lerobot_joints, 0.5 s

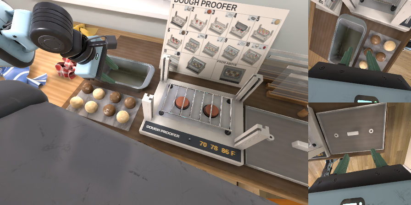R joints 107 77 -68 114 93 -100 26, 432 -412 214, 10 2 -100, 18 -98 0, 66. L joints 112 79 -86 137 75 -71 -17, 423 296 159, 40 -15 -90, -90 -25 -35, 42. Torso joints 427. Base. Head 24 57. Camera 167 28 503, 50 22 -84, 40 -91 0
{"right_j1.pos": 107.5, "right_j2.pos": 77.4, "right_j3.pos": -67.7, "right_j4.pos": 114.1, "right_j5.pos": 92.6, "right_j6.pos": -99.6, "right_j7.pos": 26.1, "right_grip.pos": 60, "left_j1.pos": 112.4, "left_j2.pos": 78.7, "left_j3.pos": -86.4, "left_j4.pos": 136.8, "left_j5.pos": 75.3, "left_j6.pos": -71.5, "left_j7.pos": -17.0, "left_grip.pos": 38, "t1.pos": 427.3, "forward.pos": 0.0, "left.pos": 0.0, "turn_left.pos": 0.0, "pan.pos": 23.8, "tilt.pos": 56.8}

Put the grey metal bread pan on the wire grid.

{"right_j1.pos": 107.5, "right_j2.pos": 77.4, "right_j3.pos": -67.7, "right_j4.pos": 114.2, "right_j5.pos": 92.6, "right_j6.pos": -99.7, "right_j7.pos": 26.1, "right_grip.pos": 60, "left_j1.pos": 106.8, "left_j2.pos": 83.1, "left_j3.pos": -89.1, "left_j4.pos": 131.6, "left_j5.pos": 73.6, "left_j6.pos": -63.0, "left_j7.pos": -34.6, "left_grip.pos": 38, "t1.pos": 427.3, "forward.pos": 0.0, "left.pos": 0.0, "turn_left.pos": 0.0, "pan.pos": 23.8, "tilt.pos": 56.7}
